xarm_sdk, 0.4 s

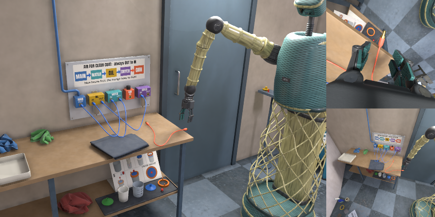R 640 -473 885, 15 6 -99, -35 94 0, 60. Base. Camera 1908 1176 1774, -50 -78 -36, -85 53 3
arm.set_servo_cartesian([639.9, -473.0, 885.3, 179.7, 9.0, -159.6])
arm.set_gripper_position(459)
base.move(0.0, 0.0, 0.0)

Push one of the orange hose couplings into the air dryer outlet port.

arm.set_servo_cartesian([640.4, -473.9, 885.2, 179.9, 9.5, -159.6])
arm.set_gripper_position(262)
base.move(-0.3, 0.0, 0.0)
